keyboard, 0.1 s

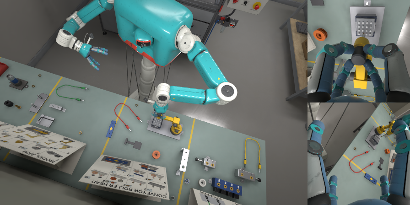R -247 758 636, 84 51 -17, -22 3 -98, 126, tips 0 -73 123, 72 0 123, 0 72 123, -72 0 123. L 109 867 339, 3 99 -14, -46 14 87, 26, tips 0 20 122, 19 0 122, 0 -20 122, -20 0 122. Base. Camera 1080, 8 90 43, 100 -9 0

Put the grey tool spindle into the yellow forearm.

L> r7 z39 thumb 0 9 0 index 8 0 0 middle 0 -8 0 ring -8 0 0
